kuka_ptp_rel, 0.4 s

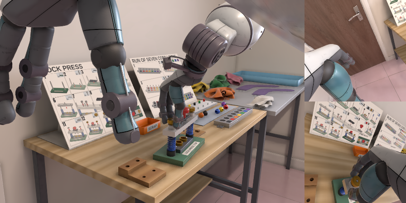R joints 154 33 -114 118 74 -92 121, 708 -99 135, 0 -2 -100, 77 -64 1, 30, tips 22 33 153, 34 83 154, 9 85 155. L joints 132 85 -63 123 86 -88 37, 598 429 306, 0 0 -100, -100 0 0, 119, tips 22 14 152, 30 -130 154, 6 -130 154. Torso joints 268. Base. Camera 396 625 387, 45 -86 -24, -88 -47 2

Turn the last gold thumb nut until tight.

R: PTP_REL {A1 -2.14, A2 11.97, A3 2.39, A4 3.60, A5 -5.56, A6 24.20, A7 -41.85}
R: GRIP(29.0)
R: SET_index({index_x 0.1, index_y -0.9, index_z 0.1})
R: SET_middle({middle_x -0.3, middle_y -1.0, middle_z -0.8})
L: PTP_REL {A1 0.06, A2 0.03, A3 0.05, A4 -0.03, A5 0.06, A6 -0.04, A7 -0.04}
